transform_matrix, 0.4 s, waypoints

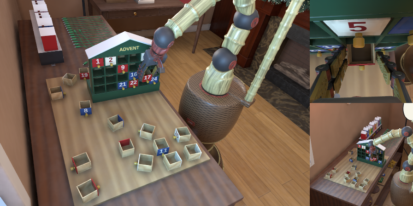R 413 -199 153, -15 -40 -90, -94 35 0, 59. Camera 1095 444 778, -58 -48 -65, -70 70 11
matrix: -0.319 -0.936 -0.152 0.413 -0.845 0.353 -0.401 -0.199 0.429 0.000 -0.904 0.153; gripper: 0.059

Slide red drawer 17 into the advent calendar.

matrix: -0.320 -0.935 -0.152 0.425 -0.845 0.354 -0.402 -0.161 0.430 -0.001 -0.903 0.152
